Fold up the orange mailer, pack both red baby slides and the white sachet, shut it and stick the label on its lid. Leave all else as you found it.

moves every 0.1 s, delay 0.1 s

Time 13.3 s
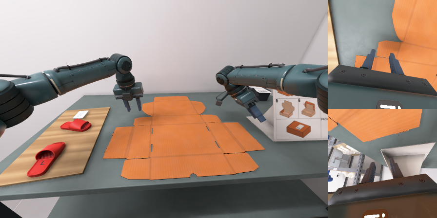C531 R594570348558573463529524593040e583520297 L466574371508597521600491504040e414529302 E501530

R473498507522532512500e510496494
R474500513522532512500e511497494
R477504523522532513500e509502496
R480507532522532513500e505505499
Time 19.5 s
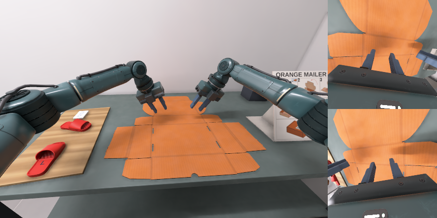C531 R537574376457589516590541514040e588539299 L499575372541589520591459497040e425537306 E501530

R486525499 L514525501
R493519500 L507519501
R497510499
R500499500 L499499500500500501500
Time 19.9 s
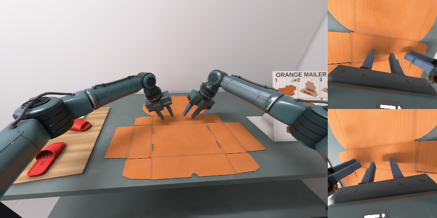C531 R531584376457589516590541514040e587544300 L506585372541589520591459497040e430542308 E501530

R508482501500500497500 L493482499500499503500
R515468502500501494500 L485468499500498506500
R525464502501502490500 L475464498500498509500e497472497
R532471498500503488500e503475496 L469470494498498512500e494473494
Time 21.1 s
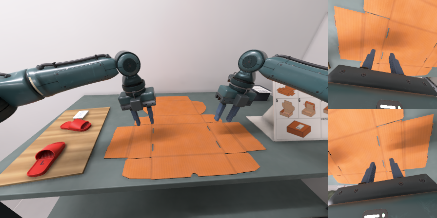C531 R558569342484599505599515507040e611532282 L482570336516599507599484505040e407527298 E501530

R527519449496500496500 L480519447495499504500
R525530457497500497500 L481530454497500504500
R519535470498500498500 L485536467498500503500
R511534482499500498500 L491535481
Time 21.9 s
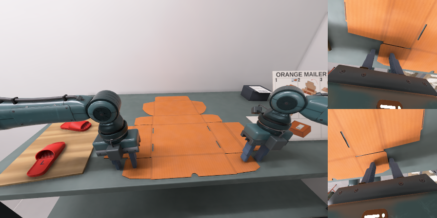C530 R573589316492600500600508506040e627541261 L471590308508600501599492506040e393534290 E501530

hold
R496501500 L507503500
R493500500e498497504 L512502500
R494499500e499495502 L511500500
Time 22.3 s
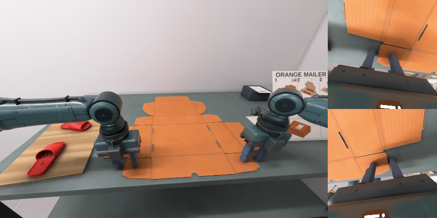C530 R572589316493600500600507505041e627541262 L471590308507600500600493506042e394534291 E501530

R497498500 L506499500
R497497500 L504498500
R497494500 L504494500
R496487500 L505487500
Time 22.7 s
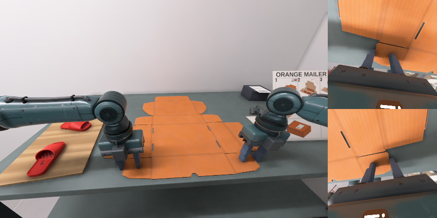C531 R571589316493600499600507505042e626540262 L474590308507600500600493506041e396534292 E501530

R494481500 L506481500
R490476499 L510475501e508485502
R487475499 L513474501
R490484500 L511483501
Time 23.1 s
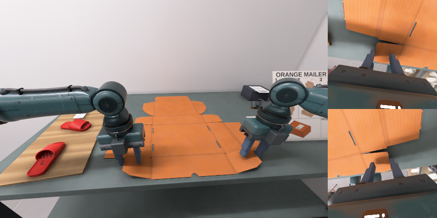C530 R570581316493600499600507505042e625538264 L475582308507600500600493506042e397530293 E501530

R495494500
hold
L503500500
R497499500 L504498501
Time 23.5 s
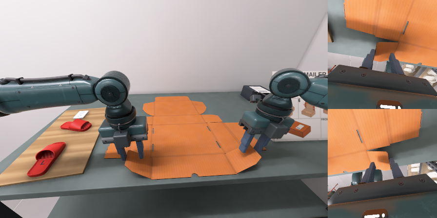C530 R568577316493600499600507505041e624536265 L477578308507600500600493506041e399527294 E501530

R491492500 L510491501
R489488500 L513487501
R502499501500500503500 L499499500500501497500
R518514501500500505500 L482515499500501494500
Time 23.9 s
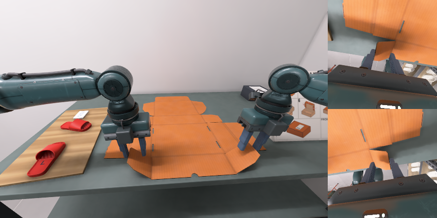C530 R565574316492600499600508505041e623535267 L480575308507600500600493506041e402526295 E501530

R520526501500500506500 L479527499501500493500
R514531501500500507500 L486532499501500493500
R507526501499500507500 L493526499500500493500
R502515500499500507500 L497515500500500494500
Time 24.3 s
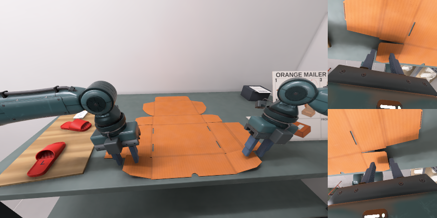C530 R572584316484599499599516505040e628540259 L473585308516599501599484505040e391534289 E501530

R500506500 L499506500501500496500
hold
hold
R495499500500500504500 L506499500500500496500
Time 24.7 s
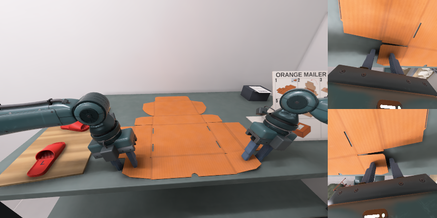C530 R573588316478598499597522505040e629542257 L472589308522597502597478505040e387538286 E501530

R490495499500500508500 L512495501500500492500
R489483499499500511500 L513483501500500489500
R488471499499500512500 L512471501501500488500e493494492
R481469499499500510500 L519468501501500490500e501489500
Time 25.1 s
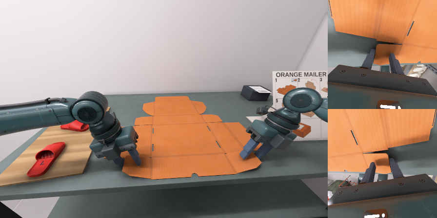C531 R570585316468595498595532505041e629542256 L475585308532595501595468505041e386538285 E501530

R475473499499500506500 L526472502500500493500
R470479498500500503500e494490513 L531479502
R467486498 L533485503
R466494498 L534494502
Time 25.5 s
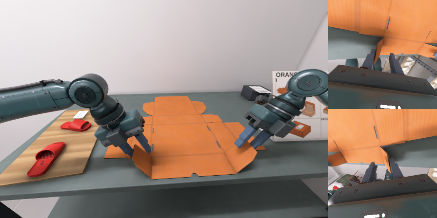C531 R560572316459591498591541505040e627539259 L486573309542591502591458505040e391534288 E501530

R466501498 L534501503
R468509497 L533509503
R469515497 L532515502501500500500
R473522498 L527522502e523503513
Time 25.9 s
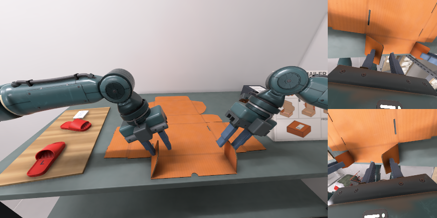C530 R545572315459591498591541505040e623537268 L500573310542591501591458505040e404531297 E501530

R479526499 L521526502
R487524499 L513525501
R493519499 L507519501
R497509500 L503509500
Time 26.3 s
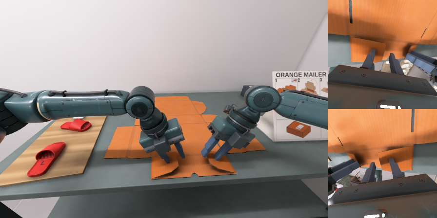C531 R536582314458591498591542505040e620540273 L510583310542591502591458505040e412535302 E501530

R500500500 L500501500
R506486501500500498500 L494486499499500502500
R515470501500500494500e499482498 L486470499499500506500
R526464502501500490500 L475464498500500509500
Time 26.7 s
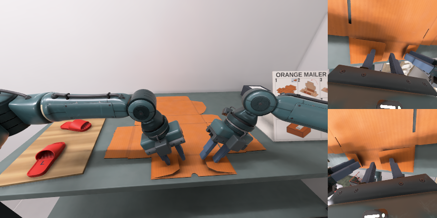C531 R536582314460592498591540505040e619540273 L509583310540592502591460505040e412534302 E501530

R531469507501500488500 L468469501500500511500
R528477527501500489500 L469476522499500511500e495482493
R521484547501500491500 L473483544499500509500
R517492558502500493500 L474492555501500507500
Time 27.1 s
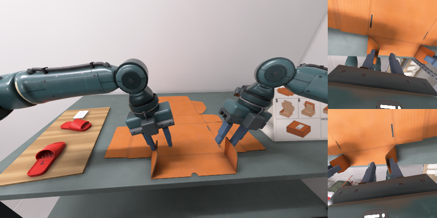C530 R548568319474597499596526505040e618532274 L497569314526597502596474505040e410525299 E501530

R517499560504500495500 L474499556504500506500
R519504560506500496500e480496519 L473503555506499505500
R520506560507500497500 L472506556506499505500
R519507560508500497500 L472508556506500504500e506502503
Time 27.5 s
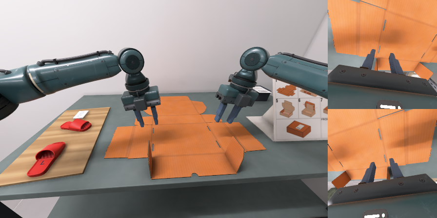C530 R556567344482598503598518506040e609530284 L486568337517598506598482505040e411525299 E501530

R519511559508500496500 L473510555507500504500
R520521554508500496500 L473519550507500505500
R519530548508501497500 L474531543507499505500
R516536534506501497500 L480536531506499503500
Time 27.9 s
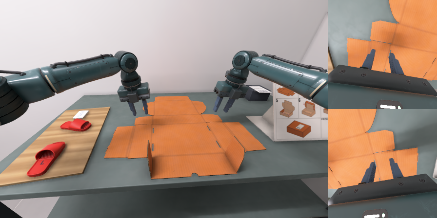C530 R565572368487598513599512508040e598531293 L474573361511598514599488504040e414528301 E501530

R510535520504500498500 L487535518504500502500
R505529509503500499500e500510502 L494528508
R501522503 L499521503
R500512501 L500512500
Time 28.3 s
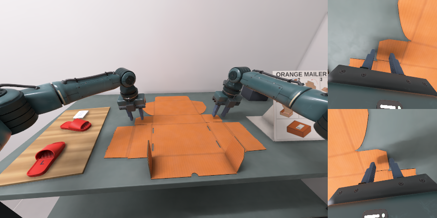C531 R570586378490598519599508507040e595538296 L468587370508598520600491504040e414535303 E501530

hold
hold
R500502500
L501502500
R496501500 L505502502500500500500
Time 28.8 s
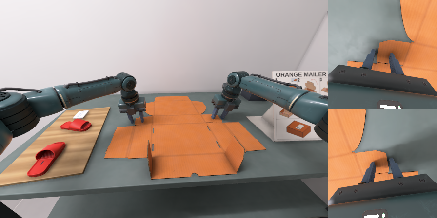C530 R570589379491598520599508507040e595539296 L468590370508598520600492504040e414536303 E501530

R492501499 L509502503
R492500499 L509501502
R497499500 L505500501
R497497500 L504498500e502494500
